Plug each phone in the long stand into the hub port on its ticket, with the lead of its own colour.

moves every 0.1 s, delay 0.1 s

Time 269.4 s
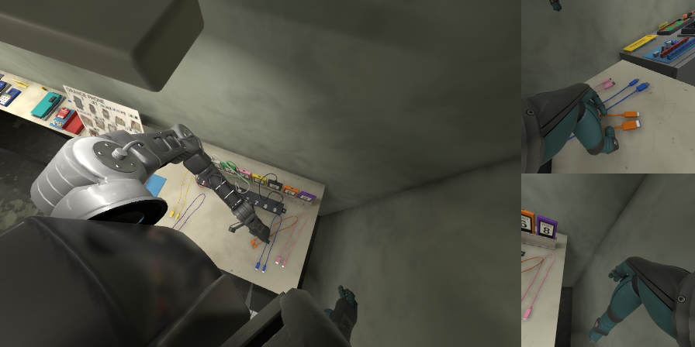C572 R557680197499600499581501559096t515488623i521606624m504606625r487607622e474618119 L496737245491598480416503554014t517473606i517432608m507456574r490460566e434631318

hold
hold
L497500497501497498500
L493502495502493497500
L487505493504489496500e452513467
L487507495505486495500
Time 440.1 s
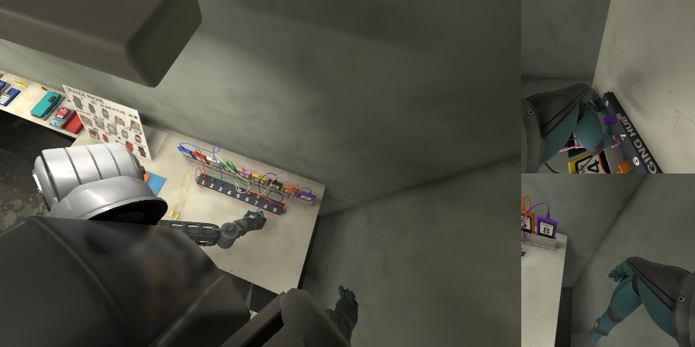C572 R557679197499600499581501559096t515488623i521606624m504606625r487607622e474618119 L496721275507566574404485523004t518467607i518441609m506455562r490457556e395633254

L512502512518503491500
L511502512517504491500
L510503512516505490500t500493497
L510503512515506489500
L509504513515506489500
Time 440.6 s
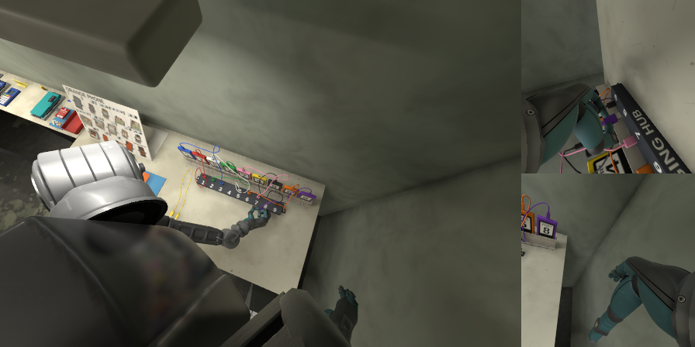C572 R557679197499600499581501559096t515488623i521606624m504606625r487607622e474618119 L502722281523540589404495527004t519467606i518441609m506455562r490457556e403639263

L511504515513506490500
L513505518509505492500
L513505519505503496500
L510505516
L506504508
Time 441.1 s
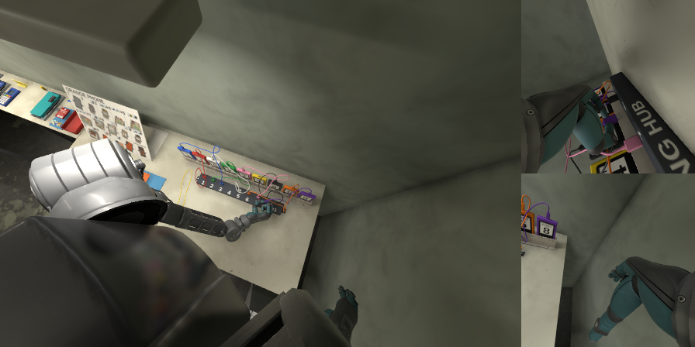C572 R557679197499600499581501559096t515488623i521606624m504606625r487607622e474618119 L509723289533523592406502533004t518467606i518441609m506455562r490457556e412643271

L503502504i502509496
hold
hold
hold
hold
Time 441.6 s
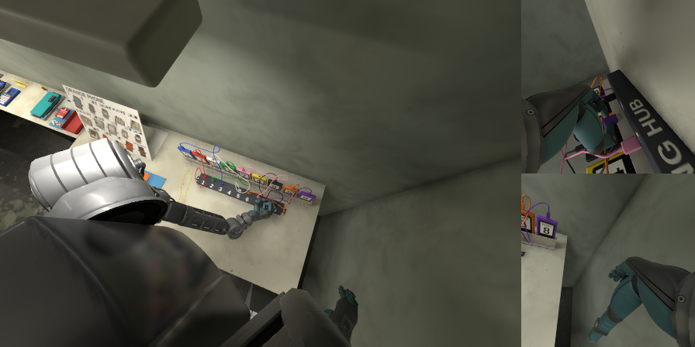C572 R557679197499600499581501559096t515488623i521606624m504606625r487607622e474618119 L509724290532524592406502533004t518467607i519441609m506455562r490457556e413643272

hold
hold
hold
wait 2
L501502500500499499500
L502504499
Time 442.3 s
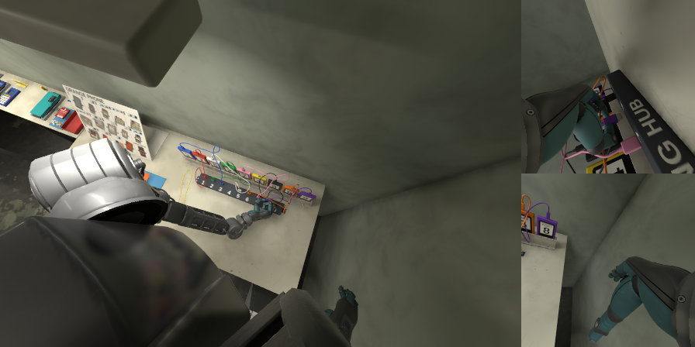C572 R557679197499600499581501559096t515488623i521606624m504606625r487607622e474618119 L509724290532524592405502533004t518467607i519441609m506455562r490457556e413643271

L502504499
L501505500
L500505500
L499505499
Lt500492496i501510494
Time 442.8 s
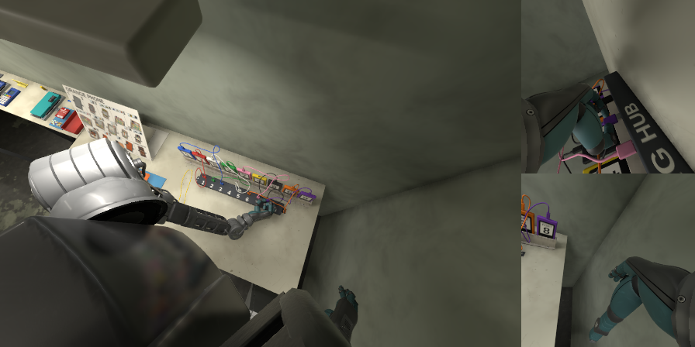C572 R557679197499600499581501559096t515488623i521606624m504606625r487607622e474618119 L510726290532523592405503532004t517467606i519441609m506455562r490457556e416644271

Lt501490495i501512493
Lt502489494i502513492
Lt502487493i503515491
Lt503485492i504516490
Lt503484491i504517489
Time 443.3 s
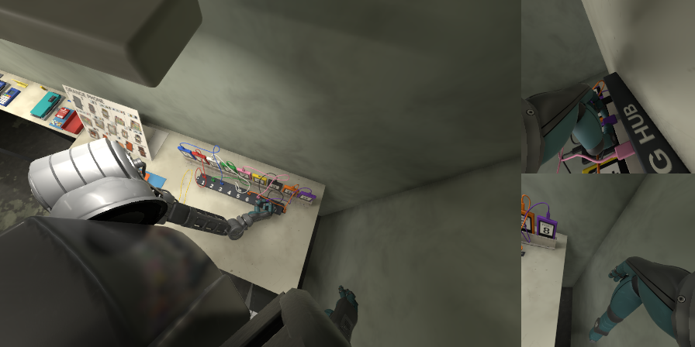C572 R557679197499600499581501559096t515488623i521606624m504606625r487607622e474618119 L510727290532523592405503532004t517467606i519441609m506455562r490457556e416644271

hold
hold
L499504501499500500500t504478486i506523484
L498506501499500499500t504476485i506524482
L497507500498499498500
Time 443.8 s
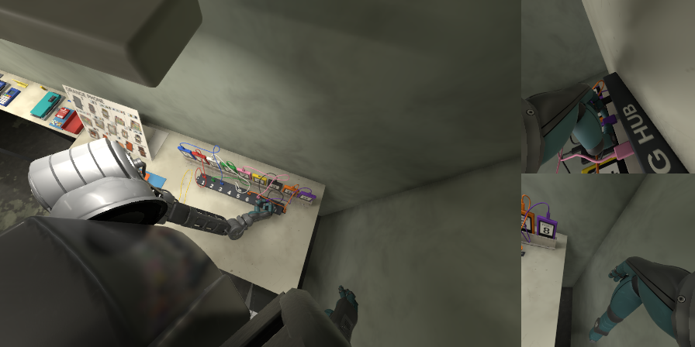C572 R557679197499600499581501559096t515488623i521606624m504606625r487607622e474618119 L510727290532524592405504532004t516467606i518441609m506455562r490457556e416644271

L496508500496497499500
L497507501495496499500
L496507501495497500500i505523484
L495507500497500500500
L494506499500503500500
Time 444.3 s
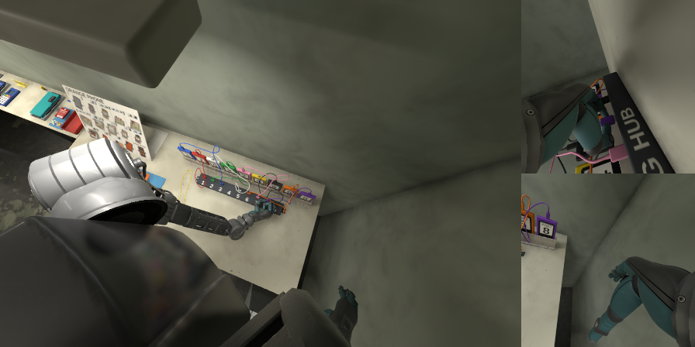C572 R557679197499600499581501559096t515488623i521606624m504606625r487607622e474618119 L510729290530529591404509528002t514466606i518442608m506455562r490457556e417645271

L494506499502506500500
L495506499502507500500
L495506499501505501500
L495506499499501502500
L495506499499497502500
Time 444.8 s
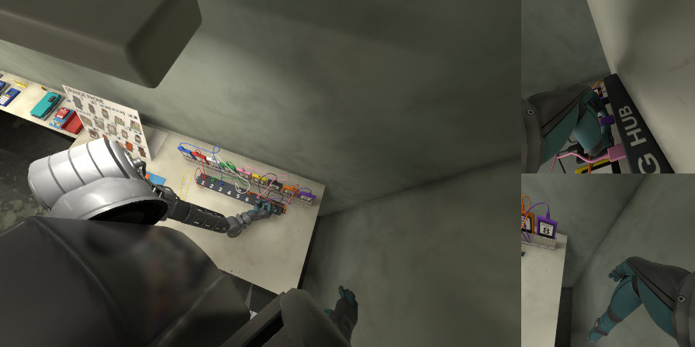C572 R557679197499600499581501559096t515488623i521606624m504606625r487607622e474618119 L510729290536527589407509535002t514465606i518441608m506455562r490457556e416644274

L495507499501494501500
Lt508477485
L495506499501500501500t506478486i505524483
L495506499500502501500
L495506499
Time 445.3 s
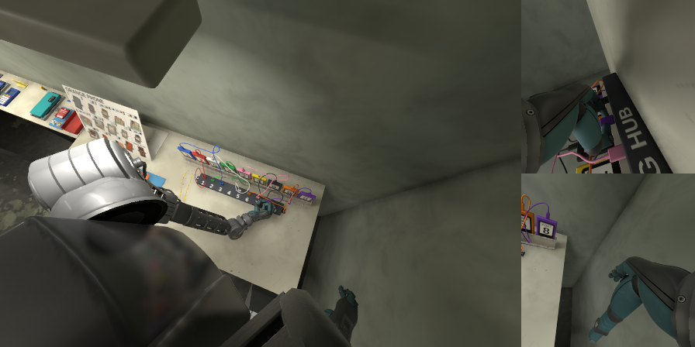C572 R557679197499600499581501559096t515488623i521606624m504606625r487607622e474618119 L510729290533526591406509532002t514465606i518441608m506455562r490457556e418645272

hold
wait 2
L494508499t507477485i505524482
L493509500499500501500
L493509500497498501500
L493507500497497502500
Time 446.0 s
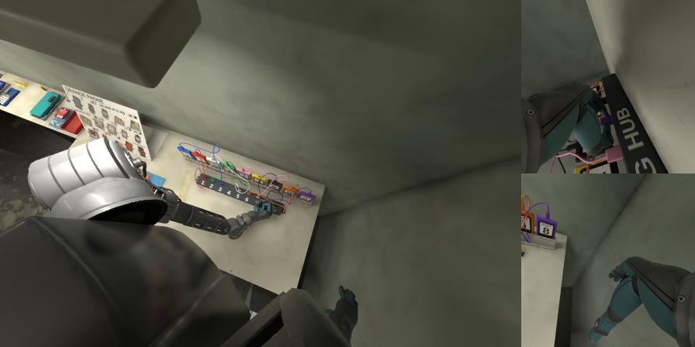C572 R557679197499600499581501559096t515488623i521606624m504606625r487607622e474618119 L510730290532527591405510531002t514465606i518441609m506455562r490457556e418645272

L493508500496496502500
L492509500496498502500
L492509500498502502500
L492508500501505501500
L492508499503507501500
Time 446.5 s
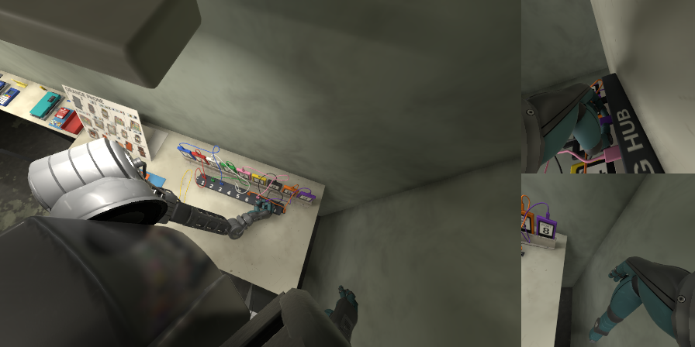C572 R557679197499600499581501559096t515488623i521606624m504606625r487607622e474618119 L509730290532530590405511530002t513465605i518441609m506455562r490457556e417645272

L492508499502507501500
L492508499500503502500
L493508500499499503500
L493508499500496502500
L493508499501495502500
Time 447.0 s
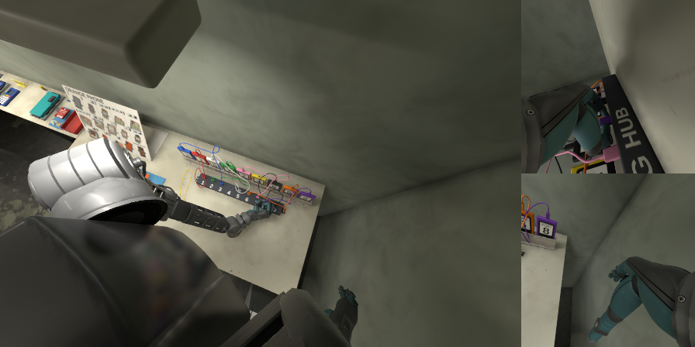C572 R557679197499600499581501559096t515488623i521606624m504606625r487607622e474618119 L509730290534529589406511532002t513465606i518441609m506455562r490457556e418645273

L493508499501498502500
L492508499501501502500
hold
hold
hold
L493508500497498503500
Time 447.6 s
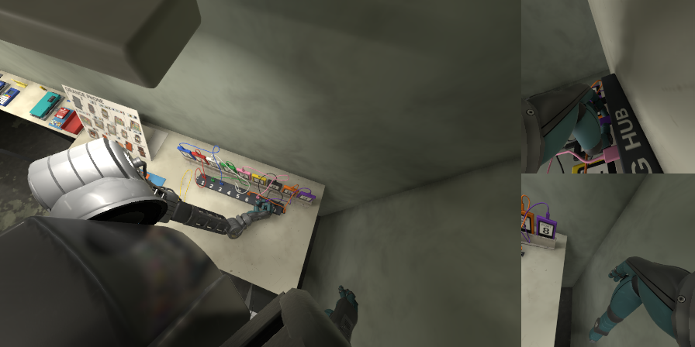C572 R557679197499600499581501559096t515488623i521606624m504606625r487607622e474618119 L509730290533527590406511531002t513465606i518441609m506455562r490457556e418645272

L493508500496498504500
L492508500499502503500
L492508499502505501500
L492508499502503501500
L493508499500499502500
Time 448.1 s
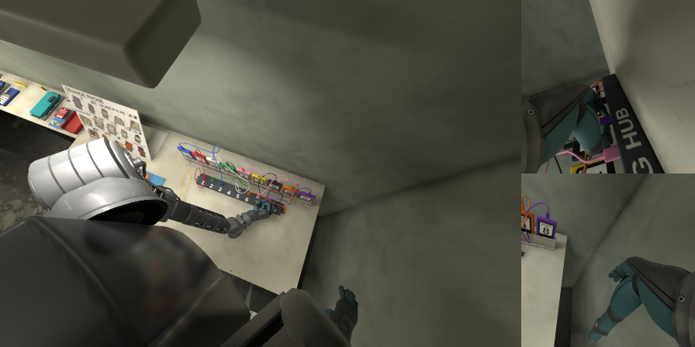C572 R557679197499600499581501559096t515488623i521606624m504606625r487607622e474618119 L509730290535529589406511533002t513465605i518441609m506455562r490457556e418645273

hold
hold
L498501500500500501500t506484491i504519489
L498501501500500502500t502495498i501506498
L498501502t499501500i500499500
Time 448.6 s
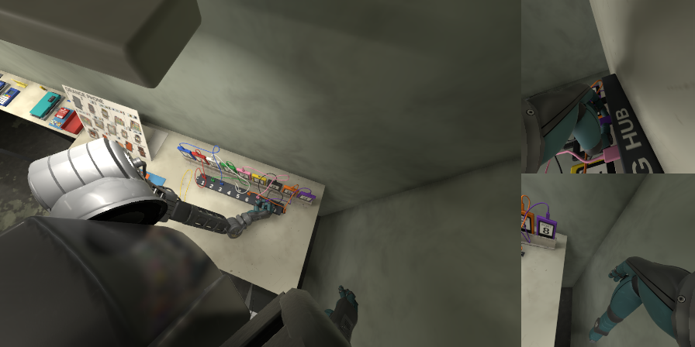C572 R557679197499600499581501559096t515488623i521606624m504606625r487607622e474618119 L509730290533530589406511531002t514465606i518441609m506455562r490457556e417645273

L497501503t499503501i500497500
L497499502t500504499i500497499
L497498500
Li500499500
Lt499503501
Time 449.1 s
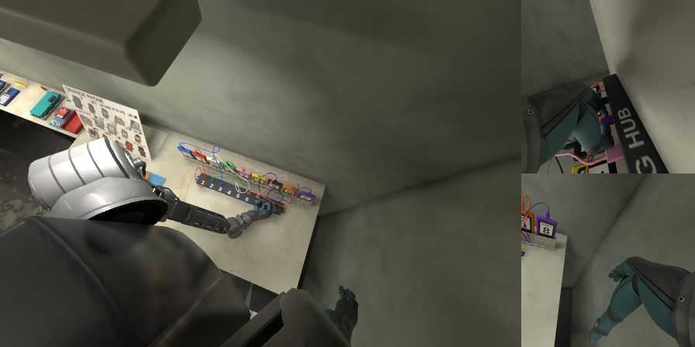C572 R557679197499600499581501559096t515488623i521606624m504606625r487607622e474618119 L509729290533530590406510531006t514468605i518437608m506455562r490457556e416644273

Lt499503501
hold
L499500502t499503501
Lt499503501
L498498498i500501500
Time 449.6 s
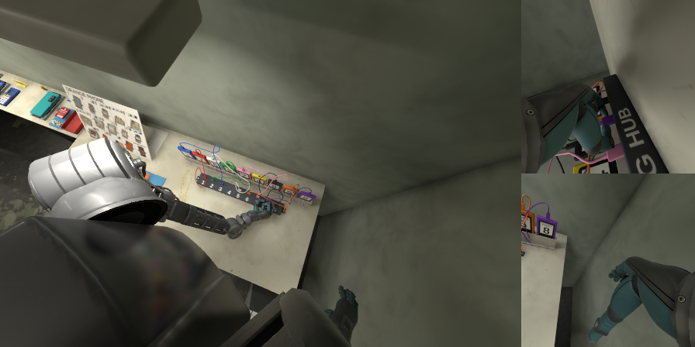C572 R557679197499600499581501559096t515488623i521606624m504606625r487607622e474618119 L509729290533530590405510531009t513470605i518436609m506455562r490457556e416644273

L496497494
L493495489500502500500t499500500
L490493487500505500500t500497499i500501499
L490493489500511501500t501497500i500500499m500501502r500501502
L492495493500517501500t503501500i499497499m500501506r500501505
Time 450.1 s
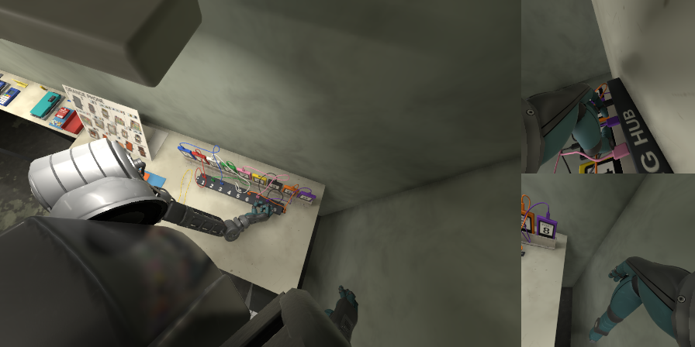C572 R557679197499600499581501559096t515488623i521606624m504606625r487607622e474618119 L506727285537530588407509535009t512470606i518437609m506455562r490457556e410642274

L491496496500519502500t504502501r500503507
L490496496500520502500i500498500m500500506r500502507
L489496495500520503500t502501501m500500506
L489496497500520504500m500500505r500500503
L487495497500519505500t501501500m500500504
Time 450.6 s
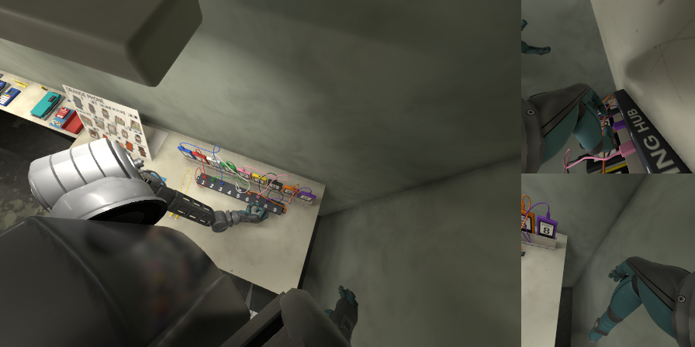C572 R557679197499600499581501559096t515488623i521606624m504606625r487607622e474618119 L501725282563532571424506565011t516471607i518434608m506456572r490460564e403636291

L485495496500519505500
L482495496501519506500t501500500
L480495496501519507500
L477494497501518508500
L473494497501517509500
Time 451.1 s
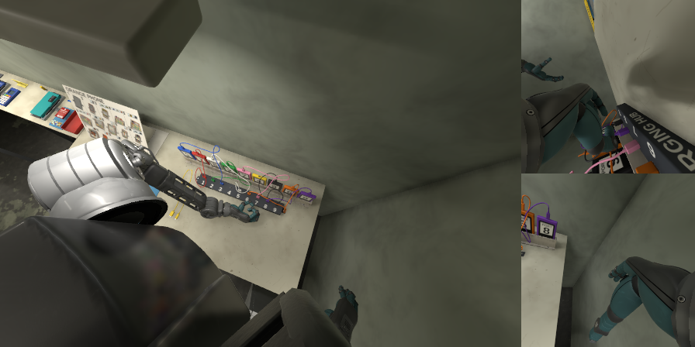C572 R557679197499600499581501559096t515488623i521606624m504606625r487607622e474618119 L492722278579540547450498586011t517472607i518434608m506456574r490460566e399626308

L467494497501516511500
L462494496501515513500
L456494497501513515500
L450495497501510516500
L447497498500507517500e484470512
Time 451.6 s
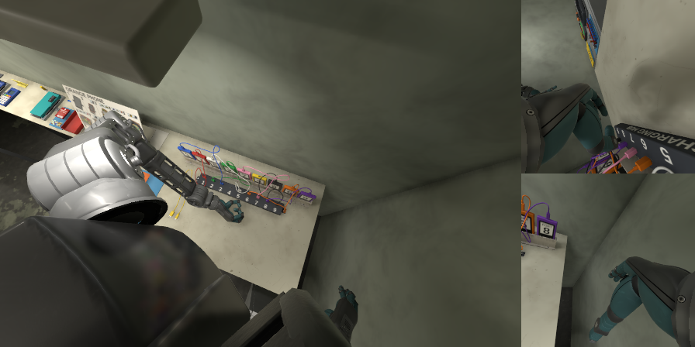C572 R557679197499600499581501559096t515488623i521606624m504606625r487607622e474618119 L473720276578557527475487596011t517472607i518434608m506456574r490460566e394610321

L445499499499503517500
L445500500498500517500
L446500501497497518500
L448502501496494518500
L450503502495492517500
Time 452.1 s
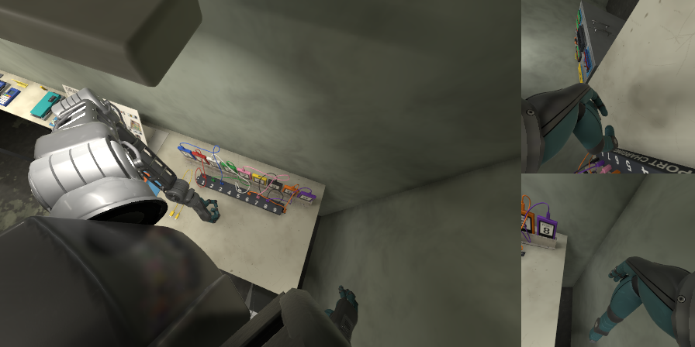C572 R557679197499600499581501559096t515488623i521606624m504606625r487607622e474618119 L444720276557579524482484597011t517472607i518434608m506456574r490460566e387598324

L453505502494491516500
L457505503493490515500
L462506504492489515500
L466506504492488514500
L470507504492488513500
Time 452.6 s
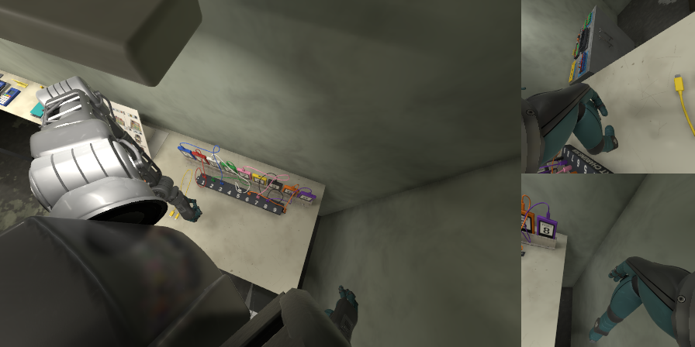C572 R557679197499600499581501559096t515488623i521606624m504606625r487607622e474618119 L420723277528594520469489594011t517472607i518434608m506456574r490460566e387593327

L472508503491487512500
L476508503490487512500
L478508503490487511500
L481508503490486510500
L482509503490486510500
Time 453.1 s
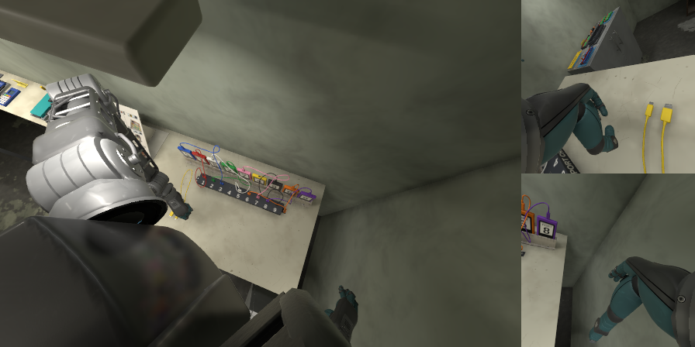C572 R557679197499600499581501559096t515488623i521606624m504606625r487607622e474618119 L406728278505600508450495587011t517472607i518434608m506456574r490460566e392595330

L484510503490487509500
L484513502492489507500e516515503
L486515502495493504500
L491516502
L495511500
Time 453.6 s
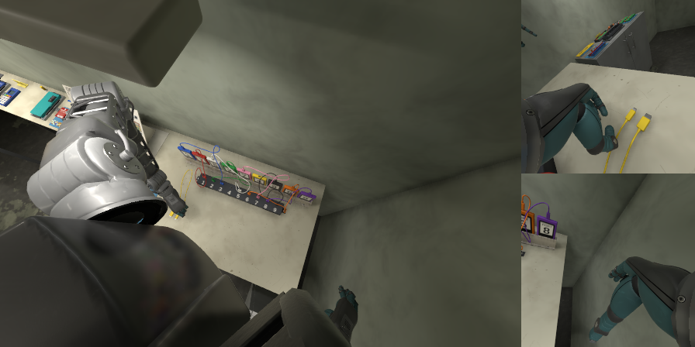C572 R557679197499600499581501559096t515488623i521606624m504606625r487607622e474618119 L398734280493600495436499577011t517472607i518434608m506456574r490460566e398602330

L498505499
hold
hold
hold
L497502494500498500500
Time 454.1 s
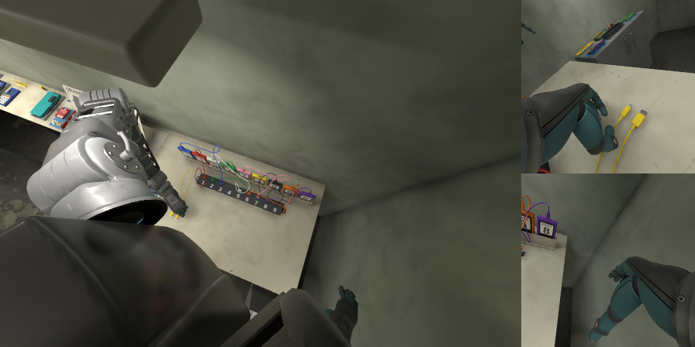C572 R557679197499600499581501559096t515488623i521606624m504606625r487607622e474618119 L397736279492600495436499577011t517472607i518434608m506456574r490460566e398604330

L494505488500496500500
L491512482500494501500
L492517483500493500500
L495517488
L498512494500498500500
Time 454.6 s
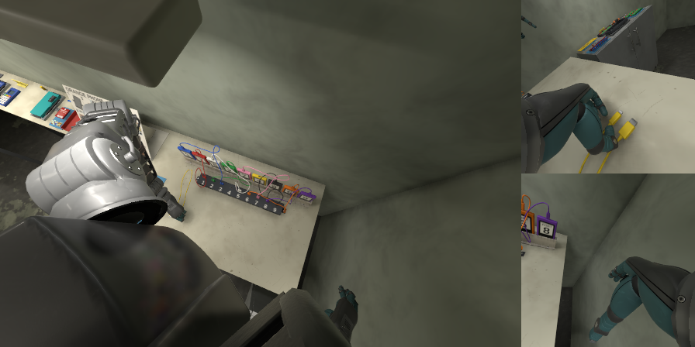C572 R557679197499600499581502559096t515488623i521606624m504606625r487607622e474618119 L393742272493600494429499571011t517472607i518434608m506456574r490460566e397611323

L502506497
L502503495
L501502494
L499502494t500495500i500504501
hold
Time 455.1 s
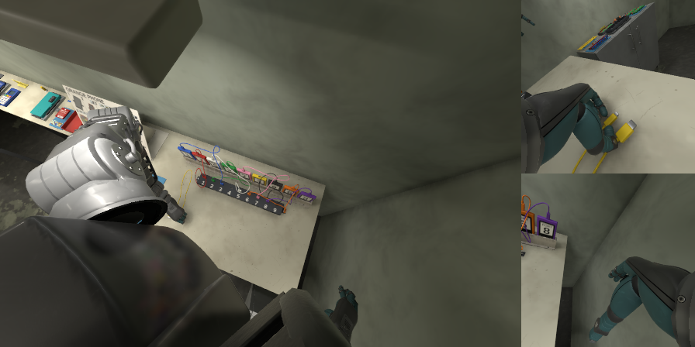C572 R557679197499600499581501559096t515488623i521606624m504606625r487607622e474618119 L394743270492600494429499570010t517471606i518436607m506456574r490460566e397613322

Li500504501
Li500504501
Lt500497500i500504501
Li500504501
Lt500501500i500501500
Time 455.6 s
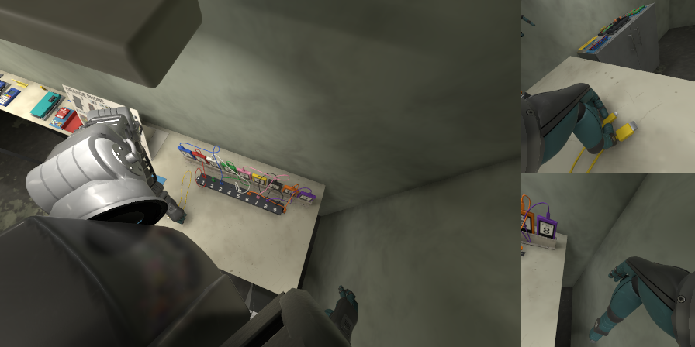C572 R557679197499600499581501559096t515488623i521606624m504606625r487607622e474618119 L394743270493600493429499570003t517467607i518441608m506456574r490460566e397613322

Lt501498499i501503499m500500499r500500499
Lt501495498i501505498m500500497r500500497
Lt501495498i501505498
Lt501495498m500500497r500500497
Lm500500497r500500497
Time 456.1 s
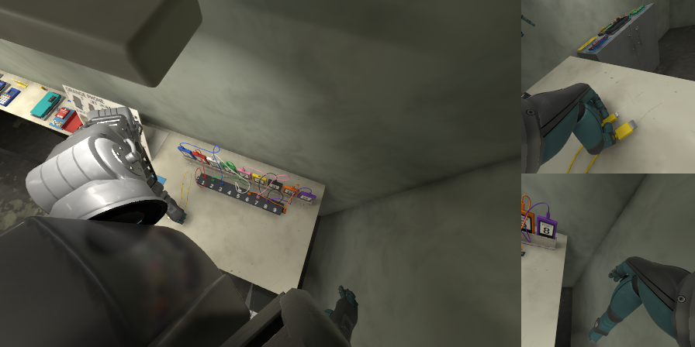C572 R557679197499600499581501559096t515488623i521606624m504606625r487607622e474618119 L394743270493600494429499570002t517466606i519442607m506456571r490460563e397613322

Lm500500497
Lm500500497r500499497
hold
Lm500500497r500499497
hold
hold
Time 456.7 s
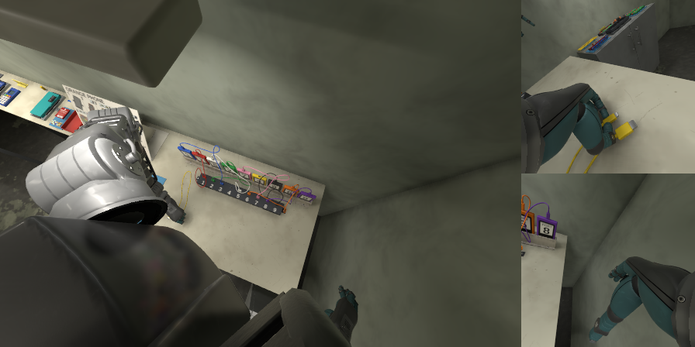C572 R557679197499600499581501559096t515488623i521606624m504606625r487607622e474618119 L393743270493600494429499570001t517466606i519442607m507456566r490458558e397613322

L500496500t501492496i501509496m500499498r500499499
L500489499t502486493i502513493
L502480499503500498500t502485492i503514492m500499498
L506472498507499496500i502514492
L510468495511498493500t503485492
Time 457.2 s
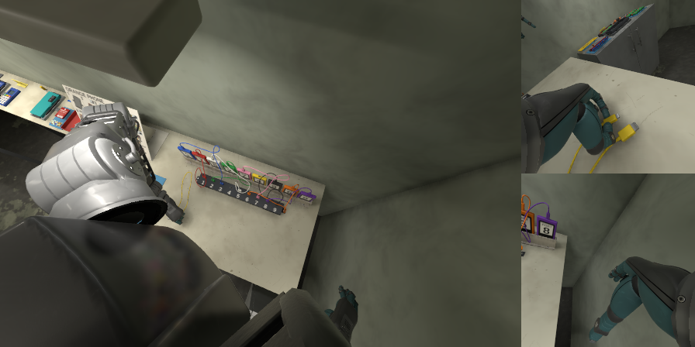C572 R557679197499600499581501559096t515488623i521606624m504606625r487607622e474618119 L394738270494600496429498570001t516465606i520443608m507455564r490457557e393606324

L515467493514497491500i502515491r500499499
L520468493516497490500
L524469494517498491500
L529471494517498491500
L531473493517498490500
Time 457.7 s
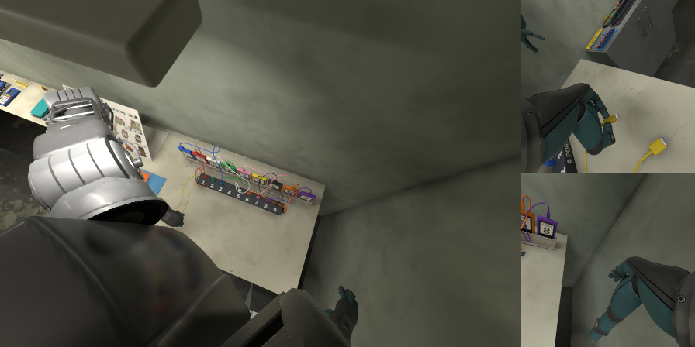C572 R557679197499600499581501559096t515488623i521606624m504606625r487607622e474618119 L405721267508597522424492565001t517466606i519443608m507455563r490456556e385596324

L535475494517497490500
L538476495517497490500
L541478496517498491500
L542480497517498491500
L545482499517497490500
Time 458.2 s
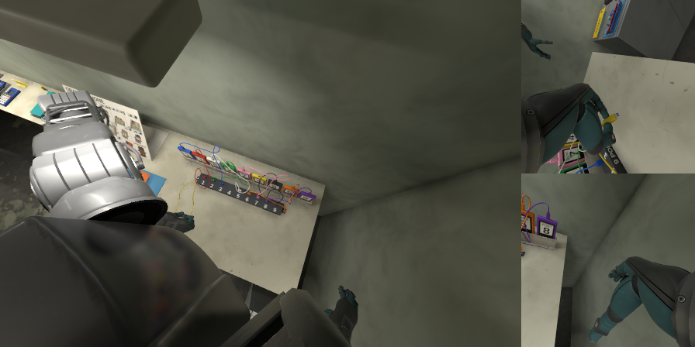C572 R557679197499600499581501559096t515488623i521606624m504606625r487607622e474618119 L424708266522584550419486558002t517466606i518443608m507455563r490456556e383599320

L546483501517497490500
L547485504517498490500
L548486507517498491500
L549488510517497490500
L549490513516497490500
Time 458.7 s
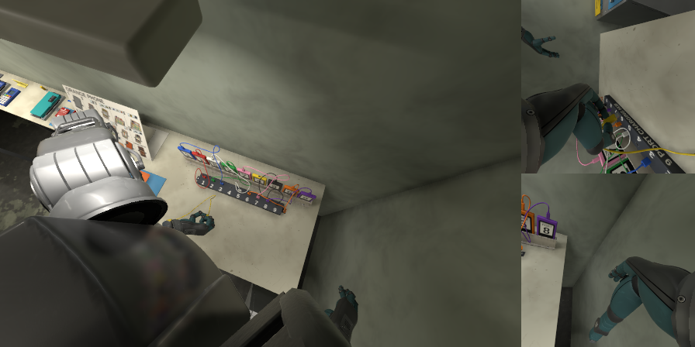C572 R557679197499600499581501559096t515488623i521606624m504606625r487607622e474618119 L449699269531561573414484549002t517466606i518443608m507455563r490456556e385610312

L549493518516498490500
L548494522516498491500
L546496525517497491500t501484491m500500499e519523493
L545497528516497491500
L543499533516497491500
